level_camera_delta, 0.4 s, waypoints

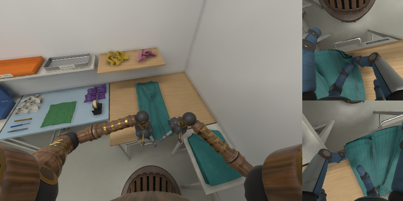R 178 861 375, -16 96 21, -62 -26 74, 39, tips 0 -30 179, 146 0 157, 0 29 178, -145 0 159. L -51 860 323, 0 100 0, -71 0 -70, 0, tips 0 11 174, 116 0 177, 0 -8 172, -116 0 177. Base. Head 0 52. Camera 1698, 0 79 61, 100 0 0

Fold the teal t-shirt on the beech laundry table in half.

R498503494503505504506t500497500i500500500m500503500r498500499 L500504496500504500500t500482487i500500500m500524481r499500499 E500500
